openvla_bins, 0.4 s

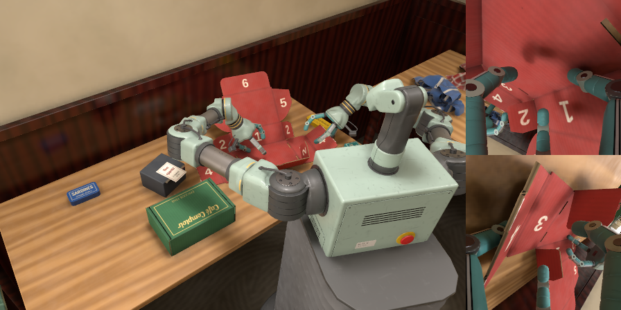R 327 -72 1519, -70 66 26, -63 -40 -66, 81, tips 0 -49 147, 42 24 146, -42 24 147. L 98 -35 1498, 55 53 64, -83 35 43, 73, tips 0 43 146, 39 -23 147, -39 -23 147. Base. Camera 1796, 0 -74 -67

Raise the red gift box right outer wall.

92 129 112 147 167 85 146 128 128 128 128 128 128 128 128 128 128 128 128 128 128 128 148 128 128 128 128 128 128 128 128 128 128 128 128
